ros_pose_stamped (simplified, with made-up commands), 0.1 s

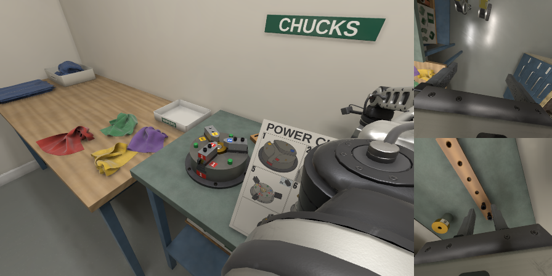R -7 -770 930, 0 0 -100, -25 -97 0, 35. L 357 188 1307, 0 0 -100, 0 100 0, 110. Base. Head -53 36. Camera 93 -70 1358, 49 -65 -58, -79 -61 0
right_pose: {position: {x: -0.0067, y: -0.7701, z: 0.9305}, orientation: {x: 0.992, y: -0.128, z: -0.001, w: 0.000}}
right_gripper: {position: 0.0354}
left_pose: {position: {x: 0.3570, y: 0.1882, z: 1.3073}, orientation: {x: -0.001, y: 1.000, z: 0.000, w: 0.000}}
left_gripper: {position: 0.1100}
base: {forward: 0.0000, left: 0.0000, turn_left: 0.000}
head: {pan: -0.919, tilt: 0.621}

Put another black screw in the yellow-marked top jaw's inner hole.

right_pose: {position: {x: -0.0075, y: -0.7707, z: 0.9245}, orientation: {x: 0.992, y: -0.128, z: -0.001, w: 0.000}}
right_gripper: {position: 0.0254}
left_pose: {position: {x: 0.3570, y: 0.1883, z: 1.3071}, orientation: {x: -0.001, y: 1.000, z: 0.000, w: 0.000}}
head: {pan: -0.918, tilt: 0.620}
